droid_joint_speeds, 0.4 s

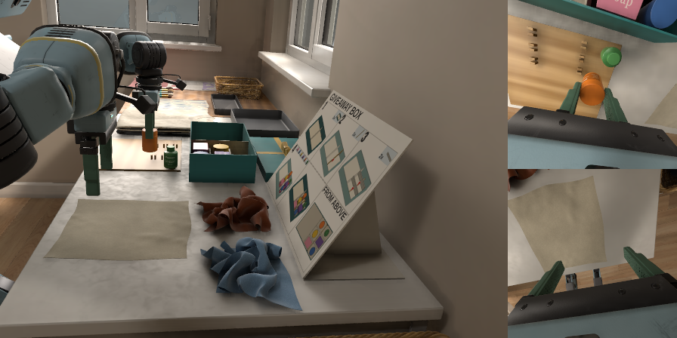R joints 139 43 -82 125 108 -98 84, 402 -158 150, 0 0 -100, 0 -100 0, 110. L joints 139 63 -94 121 100 -94 58, 449 292 99, 0 -1 -100, 1 -100 0, 41. Torso joints 265. Base. Camera 552 -887 444, 15 92 -35, 99 -14 7

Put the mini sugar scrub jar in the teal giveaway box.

[0.00, 0.00, 0.00, 0.00, 0.00, 0.00, 0.00, 0.00, 0.18, -0.21, 0.10, -0.41, 0.18, -0.23, -0.15, 0.65, 0.000, 0.000, 0.000, 0.000]
